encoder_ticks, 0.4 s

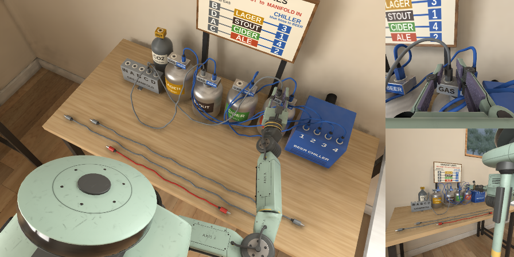R joints 87 97 -92 107 -33 -12 -51, 870 -227 1033, 98 18 7, 18 -98 1, 28. Torso joints 572. Base. Camera 65 -249 1950, 47 23 -85, 46 -89 1
3042,3156,1006,3264,1674,1915,1466,28,572,0,0,2048

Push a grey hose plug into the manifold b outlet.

3080,3213,968,3400,1783,1704,1461,28,575,0,0,2048
